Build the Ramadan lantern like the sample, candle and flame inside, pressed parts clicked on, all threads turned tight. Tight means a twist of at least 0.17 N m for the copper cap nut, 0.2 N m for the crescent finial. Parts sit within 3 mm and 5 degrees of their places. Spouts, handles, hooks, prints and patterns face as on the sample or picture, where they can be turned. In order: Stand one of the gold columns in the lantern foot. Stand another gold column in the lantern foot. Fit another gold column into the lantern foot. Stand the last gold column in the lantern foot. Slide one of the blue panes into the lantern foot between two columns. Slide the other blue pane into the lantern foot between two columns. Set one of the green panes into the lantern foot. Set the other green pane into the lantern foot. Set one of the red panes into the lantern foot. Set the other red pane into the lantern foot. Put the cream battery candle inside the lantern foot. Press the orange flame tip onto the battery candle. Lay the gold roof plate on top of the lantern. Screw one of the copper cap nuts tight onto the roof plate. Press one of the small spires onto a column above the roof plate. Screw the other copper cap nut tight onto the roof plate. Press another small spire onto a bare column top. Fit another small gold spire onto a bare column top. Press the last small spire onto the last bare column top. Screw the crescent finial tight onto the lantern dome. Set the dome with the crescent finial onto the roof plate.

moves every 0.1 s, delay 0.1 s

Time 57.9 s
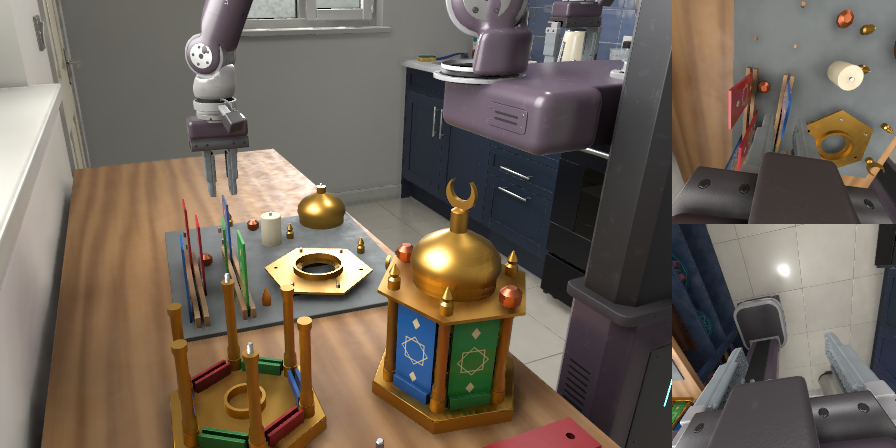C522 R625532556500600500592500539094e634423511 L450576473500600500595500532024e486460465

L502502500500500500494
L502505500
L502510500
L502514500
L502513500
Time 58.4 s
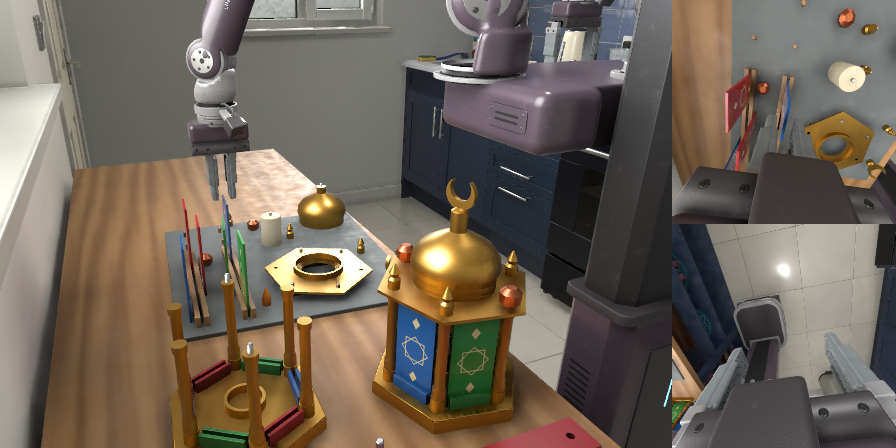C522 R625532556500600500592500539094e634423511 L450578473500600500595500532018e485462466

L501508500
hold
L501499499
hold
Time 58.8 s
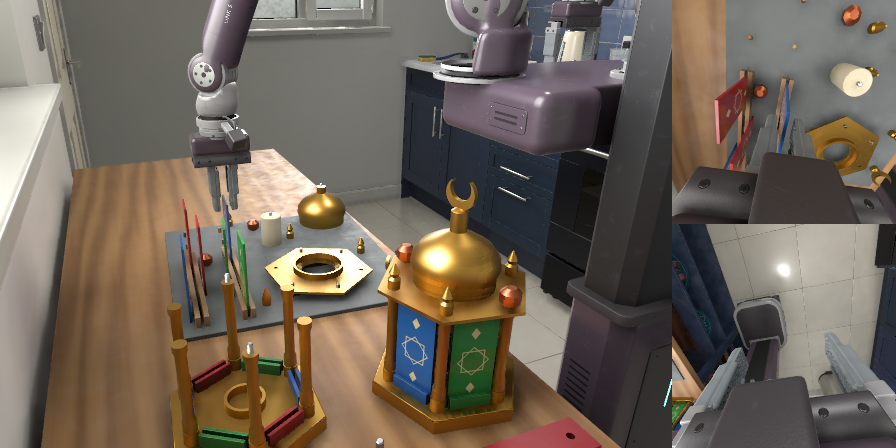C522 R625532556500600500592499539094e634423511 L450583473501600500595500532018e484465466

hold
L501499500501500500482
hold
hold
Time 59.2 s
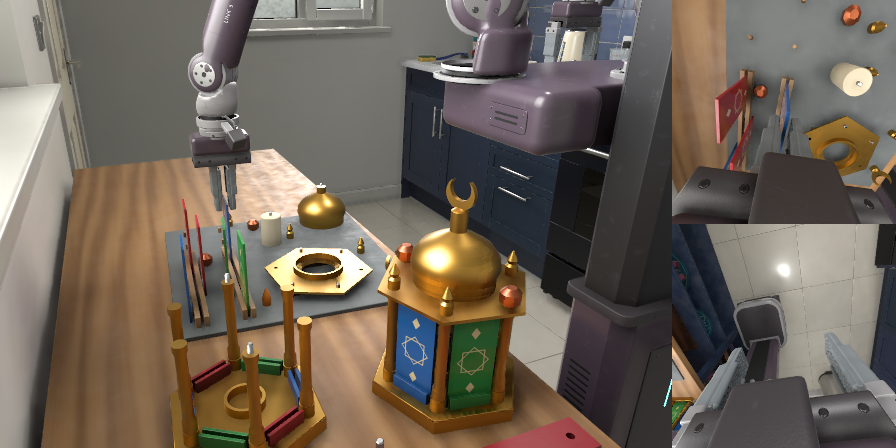C522 R625532556500600500592500539094e634423511 L450583473501600500595499532003e484465466

hold
L502498499
L502494499
L502489498
L504482493
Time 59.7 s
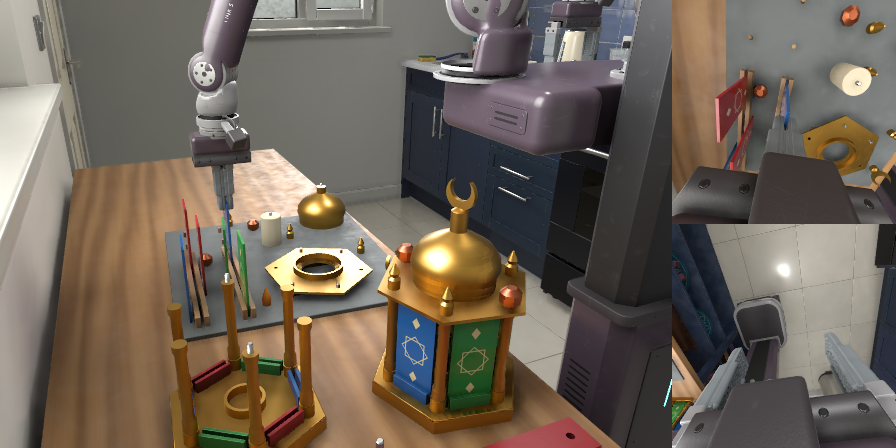C522 R625532556500600500592499539094e634423511 L450582473500600501595499532003e484464466

L508476486
L514473475
Re500501500 L519473464499500500500e512471478
L524477457
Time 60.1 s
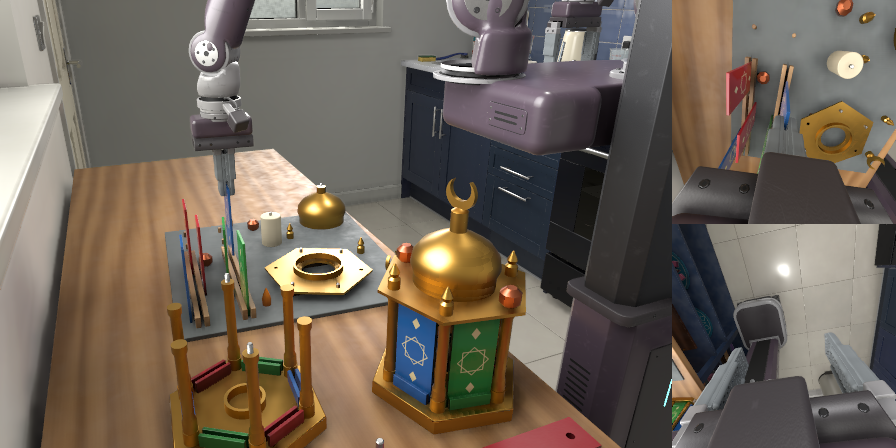C522 R625532556500600500592499539094e634423511 L453573468500600501595500532003e489456461

L526482454
L529489454
L530494455
L532498454
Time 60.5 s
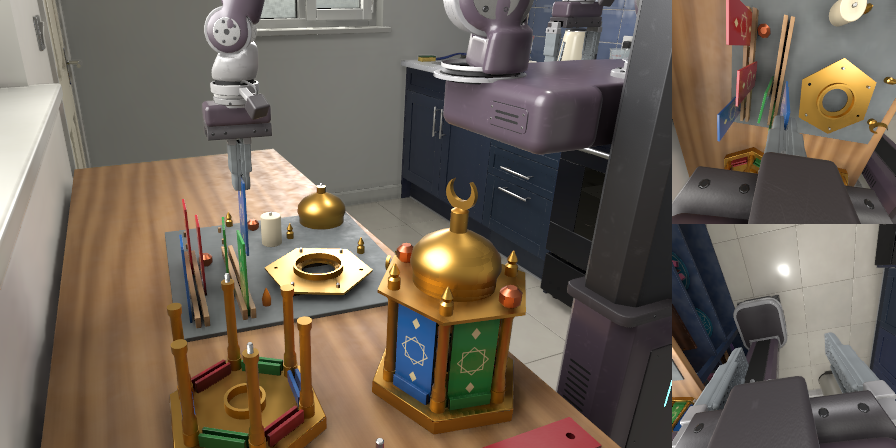C522 R625532556500600500592500539094e634423511 L464565449500600501595500532003e495446450

L533499454
L533499455
L532499455
L532500455
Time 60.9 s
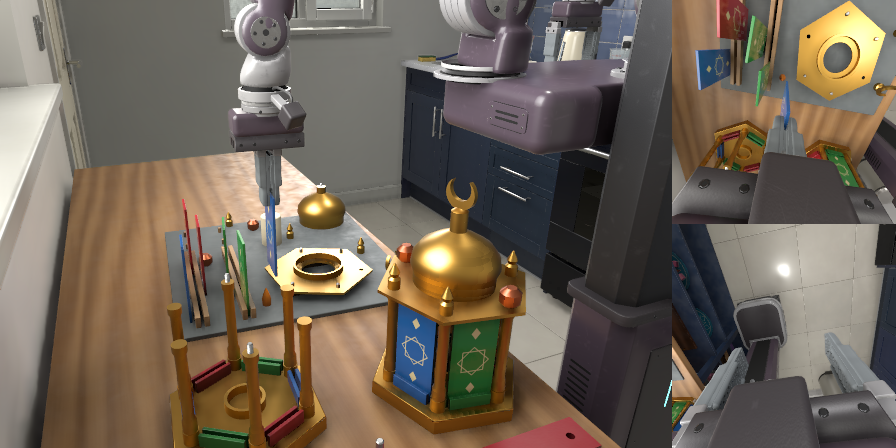C522 R625532556500600500592500539094e634423511 L478565430500600501595500532003e501442437

L532500455
L533500454
L533500454
L532500455
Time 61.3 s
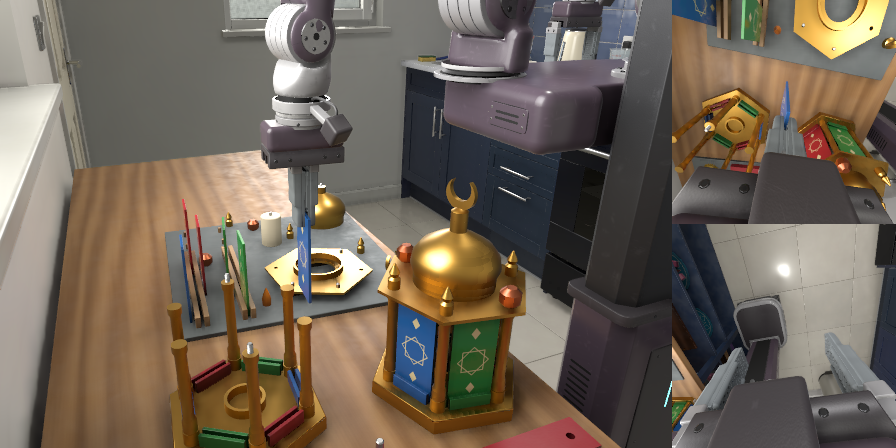C522 R625532556500600500592500539094e634423511 L491565412499600501595500532003e509441423

L527501454
L510506455
L493511457499499499500
L481514467
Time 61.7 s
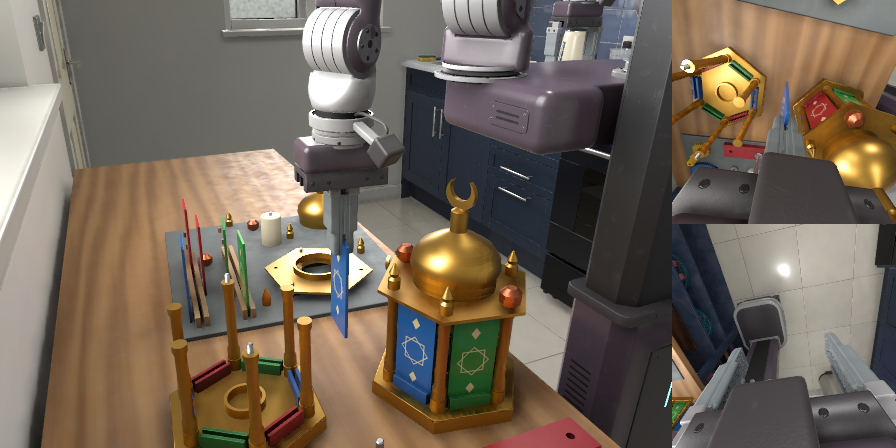C522 R625532556500600500592500539094e634423511 L501566393499600501595500532003e517443411

L477514478
L481511488
L488507495
L495503499
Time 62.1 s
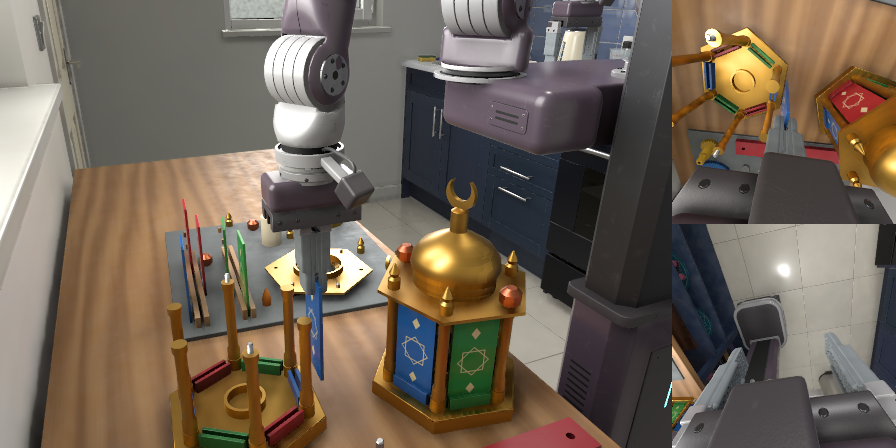C522 R625532556500600500592500539094e634423511 L493571382501600501594499533003e512451405

L499500501500500500500
hold
hold
hold
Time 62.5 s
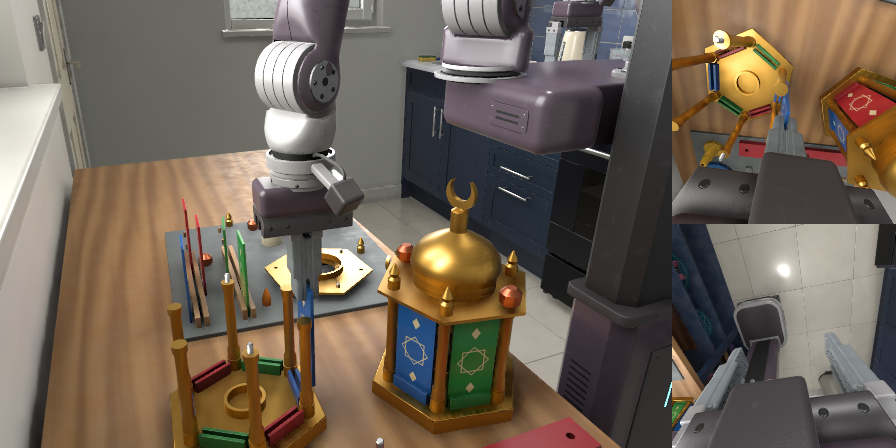C522 R625532556500600501592500539094e634423511 L492572381501600501594499533003e511453404

hold
hold
L501499502
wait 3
L499500500
L497500500
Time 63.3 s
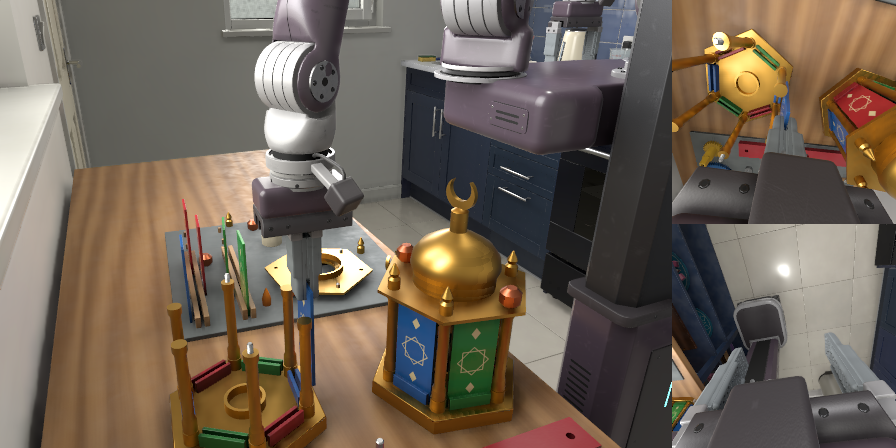C522 R625532556500600501592500539094e634423511 L492572382501600501594499533003e511452404

L495500500
L495501500
L496502500
L497503500
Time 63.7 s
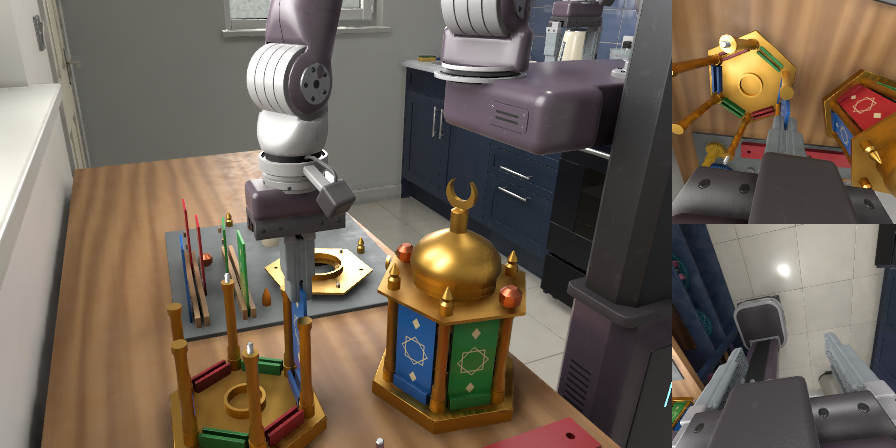C522 R625532556500600501592500539094e634423511 L490573381501600501594499533003e510453404

L499504500
L501504500
L501504500
L501505501
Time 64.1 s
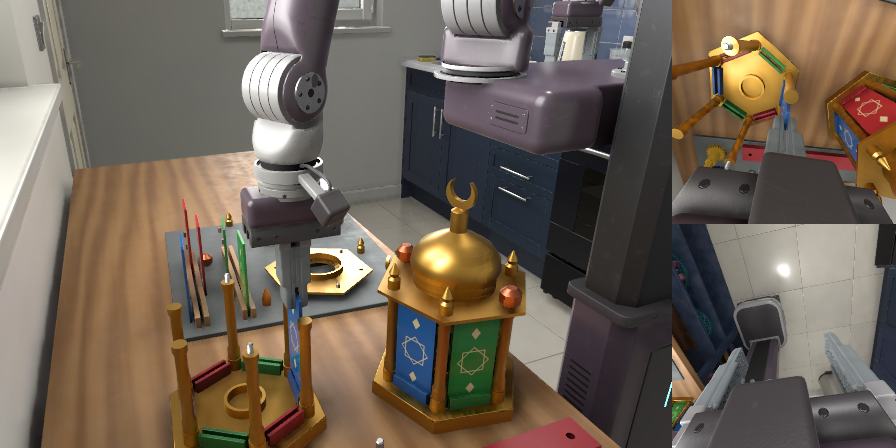C522 R625532556500600500592500539094e634423511 L489575381501600501594499533003e509455404

L501505501
L501505501
L500505501
L500504500
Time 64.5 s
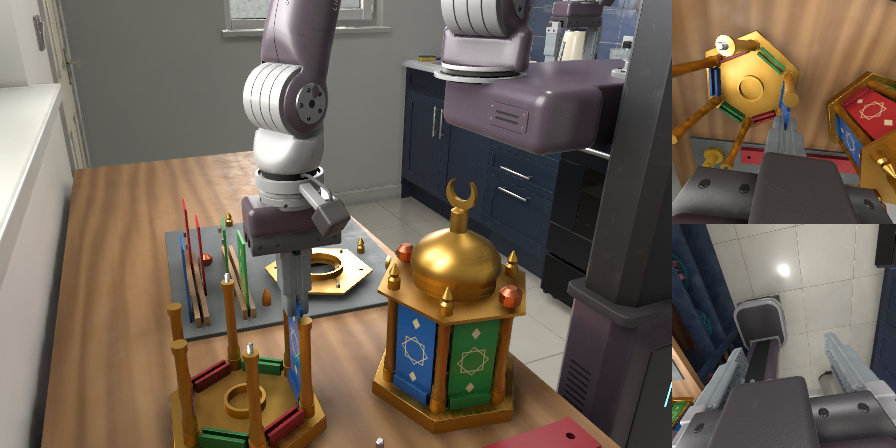C522 R625532556500600500592500539094e634423511 L489578381501600501594499533003e508457403

L501504500
L501505501
L501504501
L501499501
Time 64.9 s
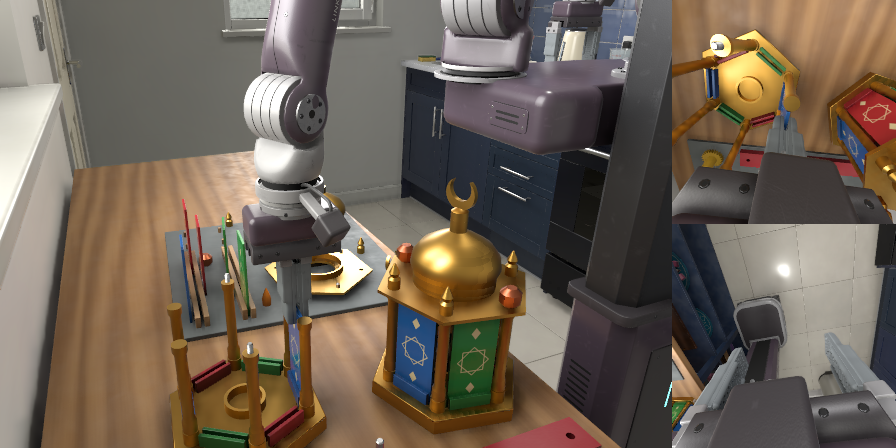C522 R625532556500600500592500539094e634423511 L489580381501600501594499533003e507459402

hold
hold
L500499500
hold
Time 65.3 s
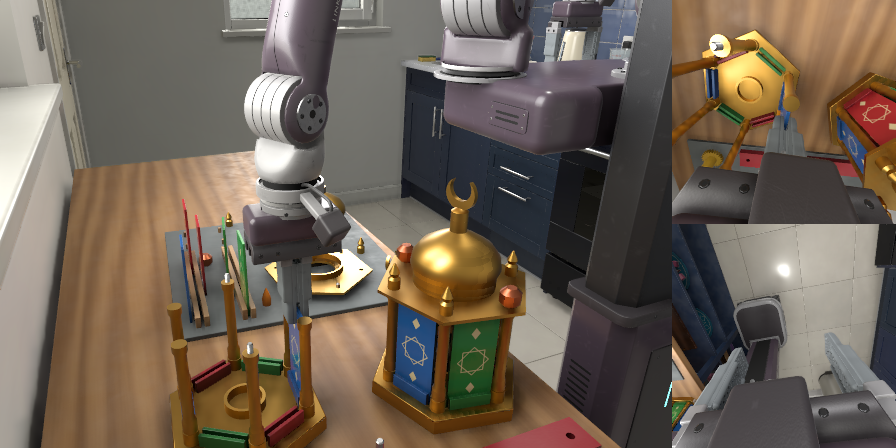C522 R625532556500600501592499539094e634423511 L489580381501600501594499533003e507459402

hold
L501499501500500500510
L501499501500500500506
hold
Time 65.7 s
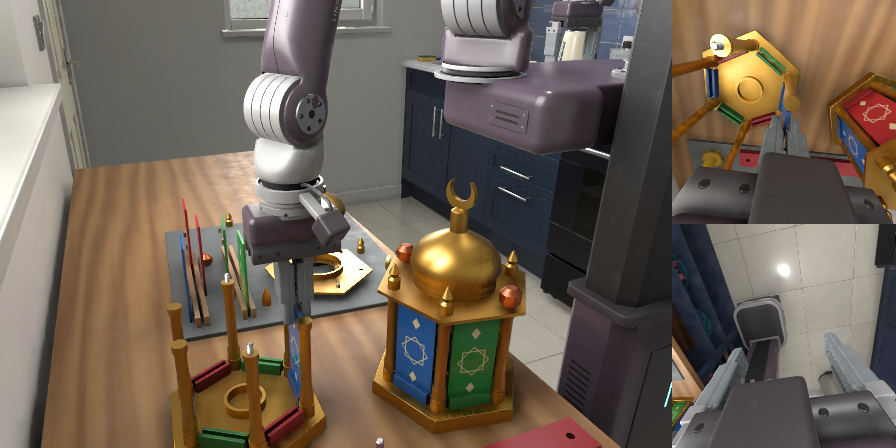C522 R625532556500600500592500539094e634423511 L489580381501600501594499533013e507459402

hold
hold
hold
hold
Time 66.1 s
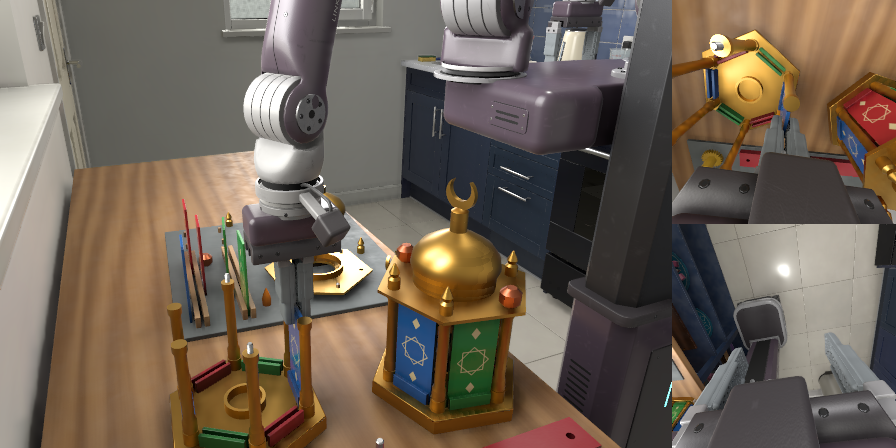C522 R625532556500600501592499539094e634423511 L489580381501600501594499533007e507459402

hold
L500494500500500500511
L500488501
L496480506
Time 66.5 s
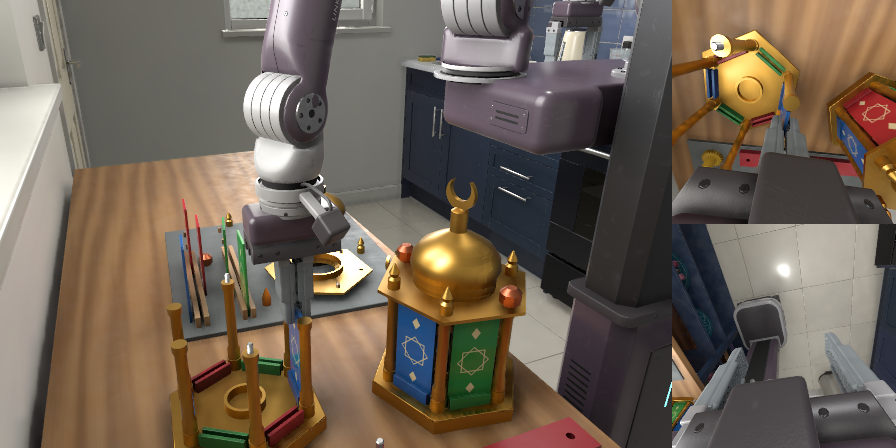C522 R625532556500600501592499539094e634423511 L489579381501600501594499533007e507458402

L490473512
L482470522500501500500
L474470530500501501500
L468475536500501501500
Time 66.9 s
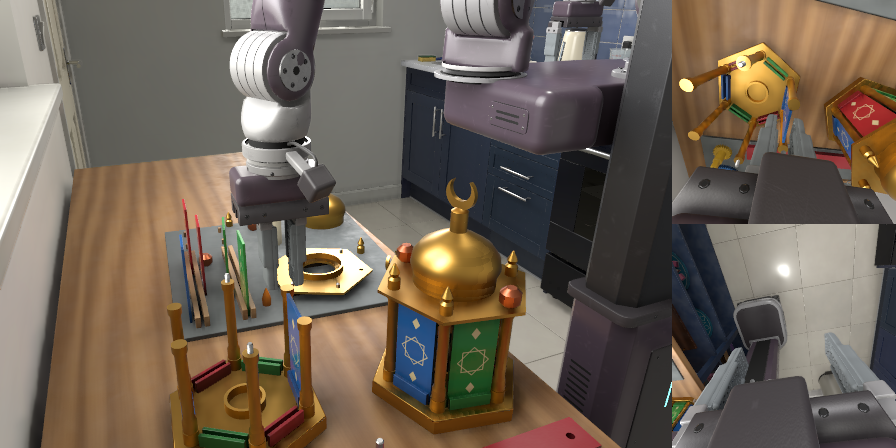C522 R625532556500600501592499539094e634423511 L484569386501600500595499532018e508450409

L466483539
L463491542
L462497542501501500500
L463504542
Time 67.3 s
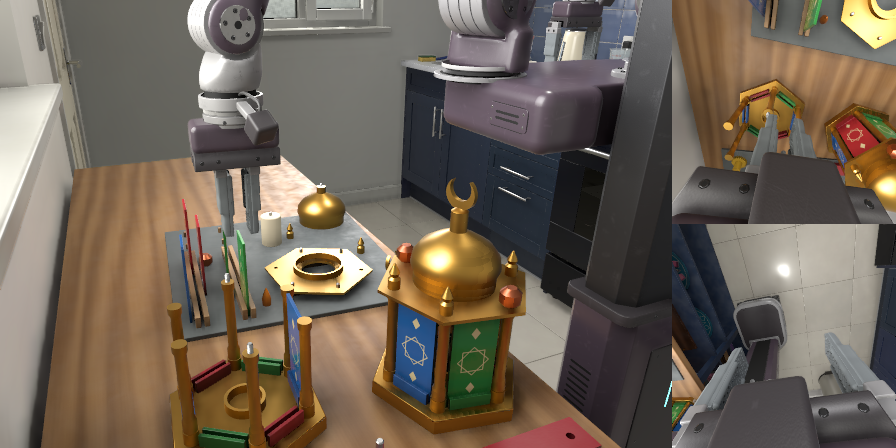C522 R625532556500600501592499539094e634423511 L469561401500600500595500532018e502446422

L464510541
L466517539501501501500
L468523537
L474524530500501501500
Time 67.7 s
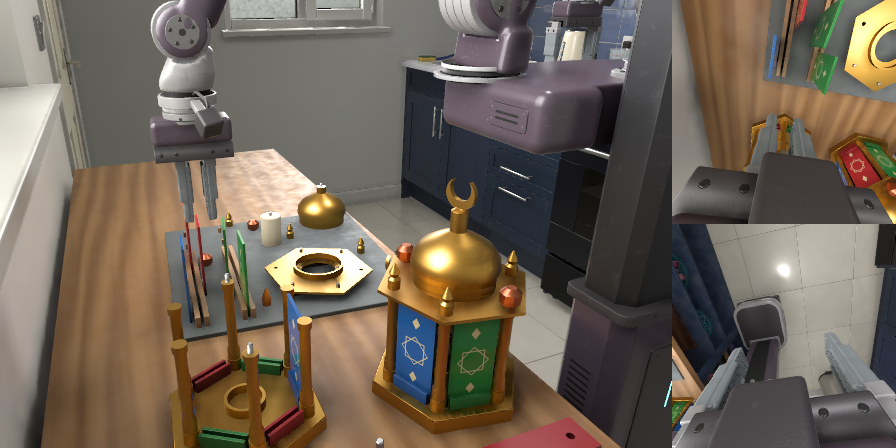C522 R625532556500600500592500539094e634423511 L453565418501600500595499530018e492452431

L480522523
L488516515
L493511510
hold
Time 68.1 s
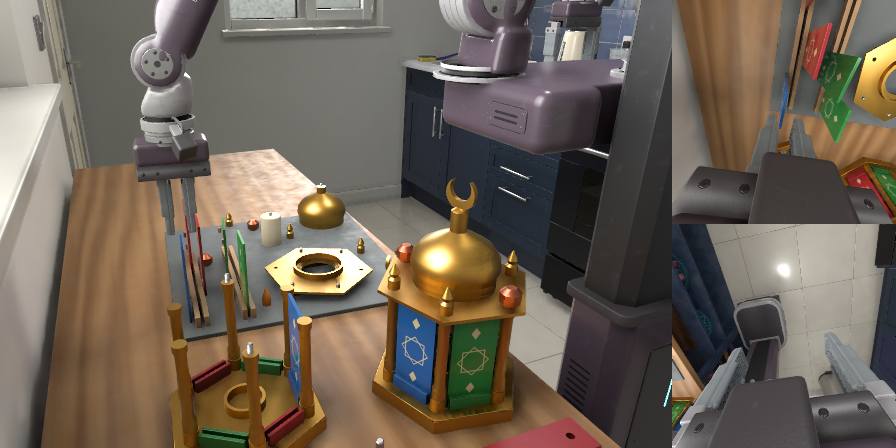C522 R625532556500600500592499539094e634423511 L444574428501600499596499530018e484461437

hold
L501499500
hold
hold
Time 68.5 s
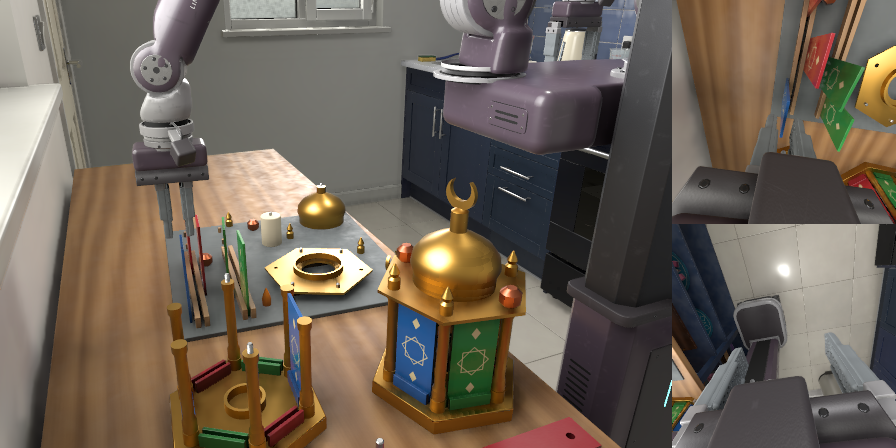C522 R625532556500600500592500539094e634423511 L443575429500600500596500530018e483462438

hold
hold
hold
hold
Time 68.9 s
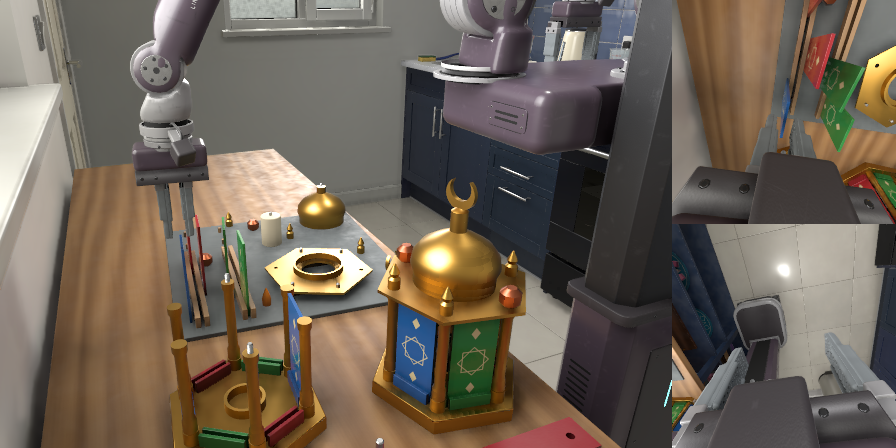C522 R625532556500600500592499539094e634423511 L443576429500600500596500530018e483462438

hold
hold
L501502500
L502506500
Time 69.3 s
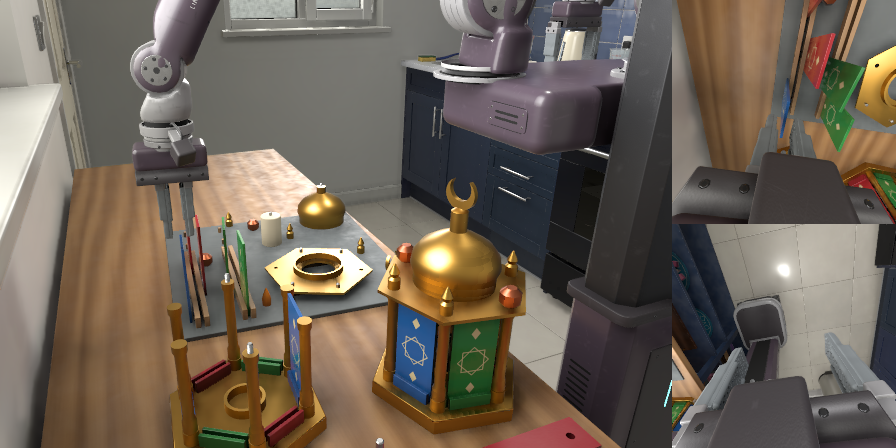C522 R625532556500600500592499539094e634423511 L443576429500600500596500530018e483462438

L502511500
L502513500
L502511500
L501507500
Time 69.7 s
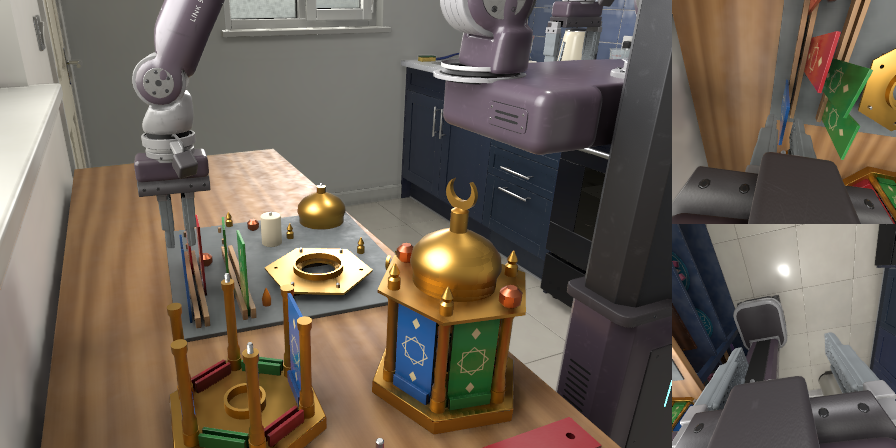C522 R625532556500600500592499539094e634423511 L443580429500600500596500530018e482466437

L501503500
hold
hold
hold
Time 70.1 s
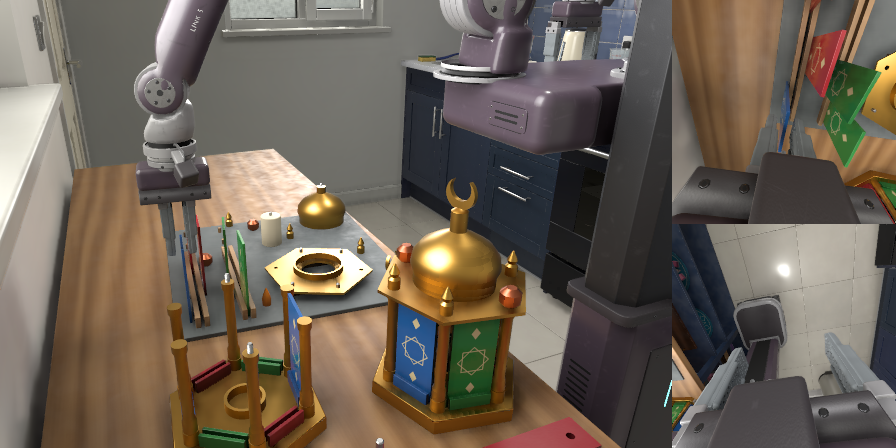C522 R625532556500600500592500539094e634423511 L443582429500600500596500530018e481467437

hold
hold
L502499499
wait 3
L501499500500500500482
hold
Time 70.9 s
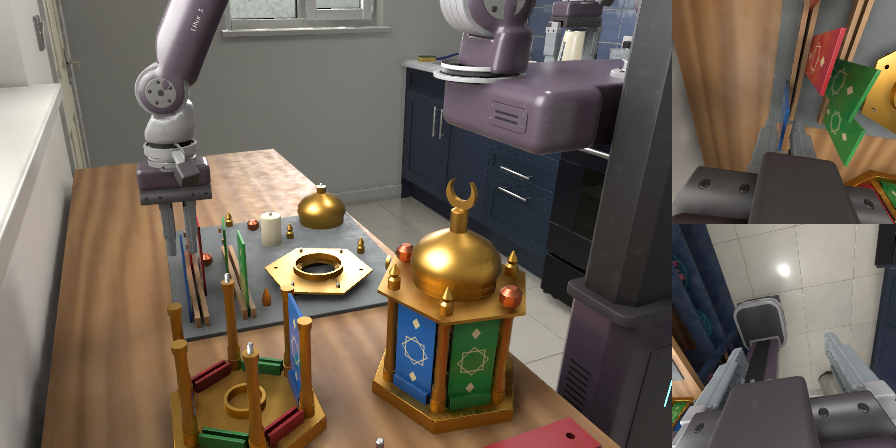C522 R625532556500600500592499539094e634423511 L444582429500600500596500530018e482467437

hold
hold
L501496500
L501492500
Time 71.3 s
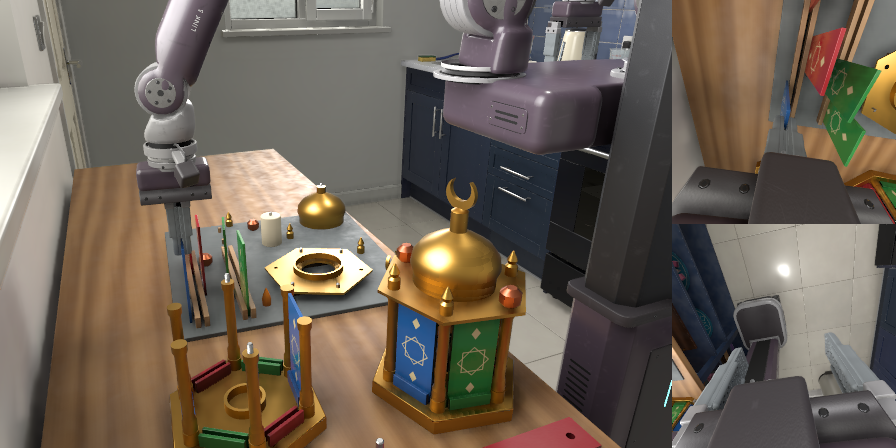C522 R625532556500600500592499539094e634423511 L444582429500600500596500530003e482467437

L501483500
L501473500
L504470492500499500500
L510475476
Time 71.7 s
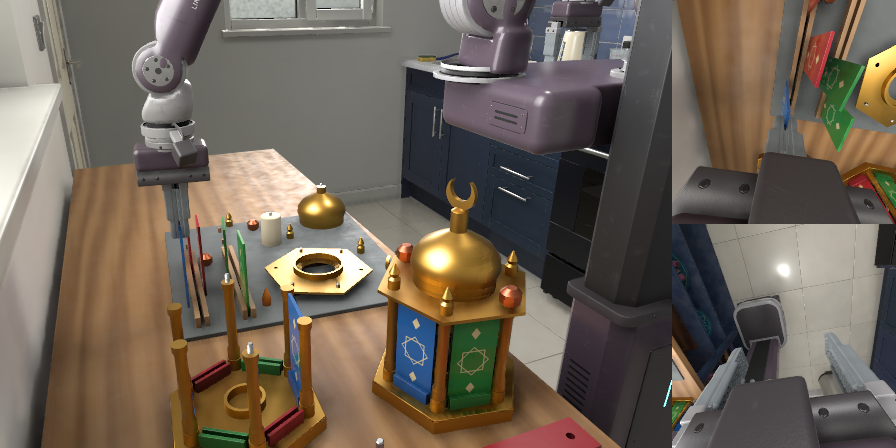C522 R625532556500600500592499539094e634423511 L444574429500600500595500530003e484462438

L516483461
L519492453
L521498450500499500500
L521500449
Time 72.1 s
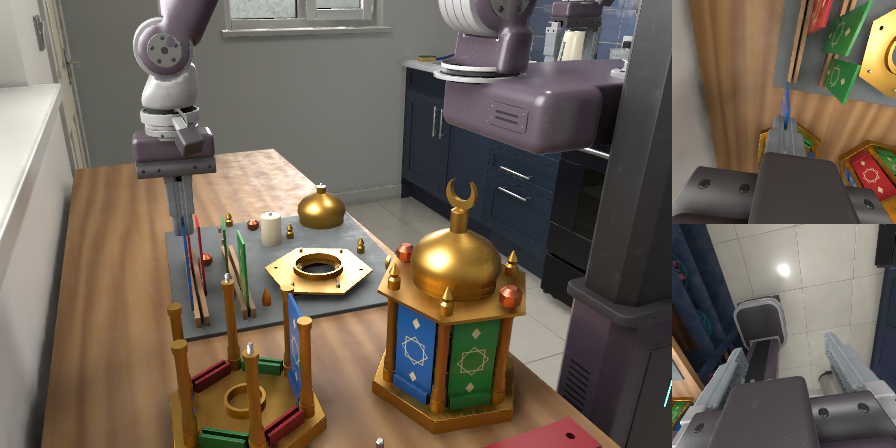C522 R625532556500600500592499539094e634423511 L450568412500600501595500531003e489456429

L521500449
L522500449499499499500
L522500449
L520499449
